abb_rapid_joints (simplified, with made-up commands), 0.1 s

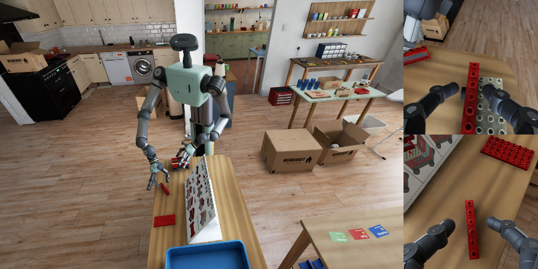R joints 41 9 -56 66 -45 -25 124, 603 114 883, 27 58 -77, 93 -37 5, 39, tips 0 -29 145, 23 102 130, 0 27 147, -23 102 130. L joints -31 3 8 124 -54 -33 97, 390 93 925, 58 -57 -58, -71 -70 -2, 29, tips 0 24 145, 23 -101 130, 0 -23 146, -23 -100 132. Torso joints 875. Base. Camera 1130 754 1883, -68 -41 -61, -50 86 -3
T_ROB_R: MoveAbsJ [41.2,9.5,-56.2,66.3,-44.9,-25.3,123.8], v10, fine, tool0;
T_ROB_R: g_MoveTo 39.1;
T_ROB_R: Set_thumb [0.0,-29.3,144.8];
T_ROB_R: Set_index [23.0,101.7,130.0];
T_ROB_R: Set_middle [0.0,27.4,146.6];
T_ROB_R: Set_ring [-23.0,101.7,130.0];
T_ROB_L: MoveAbsJ [-30.6,3.0,7.8,124.1,-54.1,-32.5,97.0], v10, fine, tool0;
T_ROB_L: g_MoveTo 29.3;
T_ROB_L: Set_thumb [0.0,24.0,145.2];
T_ROB_L: Set_index [23.0,-101.2,130.2];
T_ROB_L: Set_middle [0.0,-23.0,146.5];
T_ROB_L: Set_ring [-23.0,-99.7,131.8];
Set_torso [874.6];
Set_base [0.0,0.0,0.0];

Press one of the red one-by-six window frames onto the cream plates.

T_ROB_R: MoveAbsJ [41.3,9.4,-56.2,66.2,-44.9,-25.3,123.8], v10, fine, tool0;
T_ROB_R: g_MoveTo 39.3;
T_ROB_R: Set_thumb [0.0,-29.8,145.5];
T_ROB_R: Set_index [23.0,103.0,129.2];
T_ROB_R: Set_middle [0.0,26.7,147.0];
T_ROB_R: Set_ring [-23.0,103.0,129.2];
T_ROB_L: MoveAbsJ [-28.8,5.1,8.4,125.2,-57.0,-32.7,101.6], v100, fine, tool0;
T_ROB_L: g_MoveTo 29.1;
T_ROB_L: Set_thumb [0.0,24.6,145.2];
T_ROB_L: Set_index [23.0,-103.0,129.4];
T_ROB_L: Set_middle [0.0,-23.4,145.9];
T_ROB_L: Set_ring [-23.0,-102.7,128.8];
Set_base [0.0,0.1,0.0];
